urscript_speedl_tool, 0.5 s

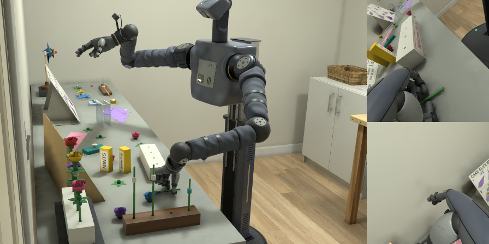R -419 298 1988, -46 53 -72, -83 3 55, 96, tips 15 -12 123, 23 106 124, 6 106 125, -10 40 66, -21 39 60. L -34 734 1510, -4 100 -2, 42 0 -91, 8, tips 18 -30 106, 18 -64 108, 6 -44 74, -10 -40 66, -22 -39 60. Base. Camera 732, 1 29 96, 100 -2 0

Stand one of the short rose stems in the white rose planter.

speedl(in_tool([0.000, 0.000, 0.000, 0.00, 0.00, 0.00]), a=5) # right
rq_move(0) # right
set_thumb([0.000, 0.000, 0.000]) # right
set_index([0.000, 0.000, 0.000]) # right
set_middle([0.000, 0.000, 0.000]) # right
set_ring([0.000, 0.000, 0.000]) # right
set_little([0.000, 0.000, 0.000]) # right
speedl(in_tool([0.000, 0.000, 0.000, 0.00, 0.00, 0.00]), a=5) # left
rq_move(255) # left
set_thumb([-0.001, -0.011, 0.000]) # left
set_index([0.001, 0.018, 0.001]) # left
set_middle([0.000, 0.000, 0.000]) # left
set_ring([0.000, 0.000, 0.000]) # left
set_little([0.000, 0.000, 0.000]) # left
set_base([0.000, 0.000, 0.000])
